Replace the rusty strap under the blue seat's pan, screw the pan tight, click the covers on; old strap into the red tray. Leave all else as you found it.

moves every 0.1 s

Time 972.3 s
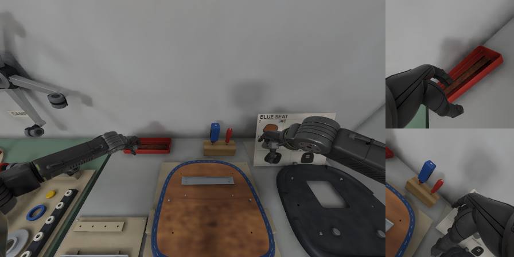C542 R569598327500600499501501600061t513490603i513589604m505537562r491533556l482533550e625562253 L423637358499600506500506400050t513492605i520430606m506430605r491467555l482467550e382574272 E500542

L487490432497501500500
L488490431
L488489432497500500500
L488489432497500499500
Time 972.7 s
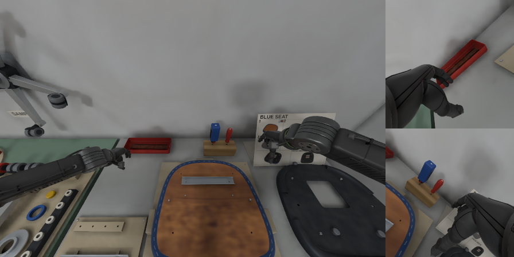C542 R569598327500600499501501600061t513490603i513589604m505537562r491533556l482533550e625562253 L419633338499600504500504400050t513492605i520430606m506430605r491467555l482467550e373566254 E500542

L487489432497500499500
L487489432
L489491437497501500500
L491492446
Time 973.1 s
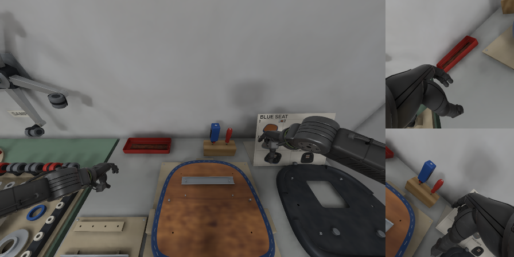C542 R569598327500600499501501600061t513490603i513589604m505537562r491533556l482533550e625562253 L414629313500600502500502400050t513492605i520430606m506430605r491467555l482467550e369555236 E500542

L494494462
L496497478
hold
hold
